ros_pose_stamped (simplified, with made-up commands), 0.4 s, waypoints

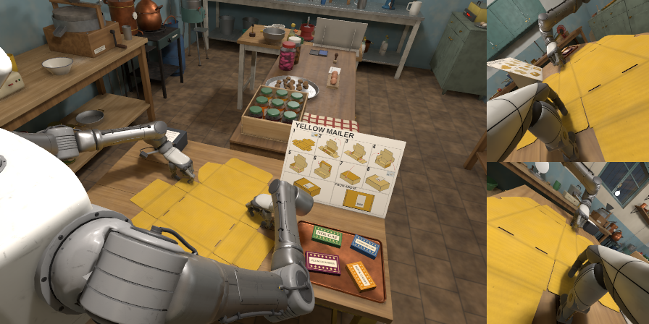R 657 -141 7, 3 13 -99, 20 97 14, 22, tips 15 24 122, 17 76 124, 7 47 80, -11 43 71. L 669 216 6, 2 -14 -99, -14 98 -14, 21, tips 15 -24 122, 17 -77 124, 7 -47 80, -11 -43 71. Base. Camera -33 -444 885, 68 37 -63, 51 -86 5
right_pose: {position: {x: 0.6574, y: -0.1414, z: 0.0065}, orientation: {x: 0.103, y: 0.992, z: 0.068, w: 0.008}}
right_gripper: {position: 0.0218}
right_thumb: {thumb_x: 0.0153, thumb_y: 0.0237, thumb_z: 0.1222}
right_index: {index_x: 0.0171, index_y: 0.0764, index_z: 0.1235}
right_middle: {middle_x: 0.0067, middle_y: 0.0470, middle_z: 0.0802}
right_ring: {ring_x: -0.0107, ring_y: 0.0433, ring_z: 0.0710}
left_pose: {position: {x: 0.6694, y: 0.2155, z: 0.0063}, orientation: {x: -0.072, y: 0.995, z: -0.069, w: 0.006}}
left_gripper: {position: 0.0215}
left_thumb: {thumb_x: 0.0154, thumb_y: -0.0242, thumb_z: 0.1220}
left_index: {index_x: 0.0170, index_y: -0.0768, index_z: 0.1237}
left_middle: {middle_x: 0.0067, middle_y: -0.0470, middle_z: 0.0803}
left_ring: {ring_x: -0.0112, ring_y: -0.0430, ring_z: 0.0710}
base: {forward: 0.0000, left: 0.0000, turn_left: 0.000}

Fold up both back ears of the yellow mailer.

right_pose: {position: {x: 0.6577, y: -0.1379, z: 0.0141}, orientation: {x: 0.103, y: 0.991, z: 0.088, w: 0.009}}
right_thumb: {thumb_x: 0.0156, thumb_y: 0.0242, thumb_z: 0.1227}
right_index: {index_x: 0.0172, index_y: 0.0768, index_z: 0.1236}
right_middle: {middle_x: 0.0067, middle_y: 0.0470, middle_z: 0.0807}
right_ring: {ring_x: -0.0103, ring_y: 0.0433, ring_z: 0.0712}
left_pose: {position: {x: 0.6694, y: 0.2116, z: 0.0140}, orientation: {x: -0.071, y: 0.994, z: -0.088, w: 0.006}}
left_gripper: {position: 0.0210}
left_thumb: {thumb_x: 0.0155, thumb_y: -0.0248, thumb_z: 0.1225}
left_index: {index_x: 0.0174, index_y: -0.0764, index_z: 0.1239}
left_middle: {middle_x: 0.0067, middle_y: -0.0471, middle_z: 0.0807}
left_ring: {ring_x: -0.0112, ring_y: -0.0430, ring_z: 0.0711}
base: {forward: 0.0000, left: -0.0001, turn_left: 0.000}
